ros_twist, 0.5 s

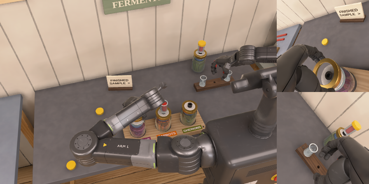R 504 -158 157, 0 2 -100, 93 36 1, 39, tips 16 22 124, 23 75 125, 6 76 125, -10 40 65, -21 39 58. L 364 312 173, 1 0 -100, -78 -63 -1, 67, tips 15 -7 124, 24 -89 125, 7 -89 125, -10 -43 56, -22 -42 51. Base. Camera -351 427 1134, 65 -12 -75, -24 -97 -5

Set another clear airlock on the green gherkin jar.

right_twist: {linear: {x: 0.108, y: -0.166, z: -0.065}, angular: {x: -0.01, y: 0.00, z: 0.61}}
right_gripper: {position: 0.046}
right_thumb: {thumb_x: -0.001, thumb_y: -0.012, thumb_z: 0.001}
right_index: {index_x: 0.001, index_y: 0.006, index_z: 0.000}
right_middle: {middle_x: 0.000, middle_y: 0.005, middle_z: 0.001}
right_ring: {ring_x: 0.000, ring_y: -0.001, ring_z: 0.003}
right_little: {little_x: 0.000, little_y: 0.000, little_z: 0.003}
left_twist: {linear: {x: 0.000, y: -0.001, z: -0.017}, angular: {x: 0.00, y: 0.00, z: 0.01}}
left_gripper: {position: 0.052}
left_thumb: {thumb_x: 0.000, thumb_y: 0.000, thumb_z: 0.000}
left_index: {index_x: 0.000, index_y: 0.000, index_z: 0.000}
left_middle: {middle_x: 0.000, middle_y: 0.000, middle_z: 0.000}
left_ring: {ring_x: 0.000, ring_y: 0.000, ring_z: 0.000}
left_little: {little_x: 0.000, little_y: 0.000, little_z: 0.000}
cmd_vel: {linear: {x: 0.000, y: 0.000}, angular: {z: 0.000}}
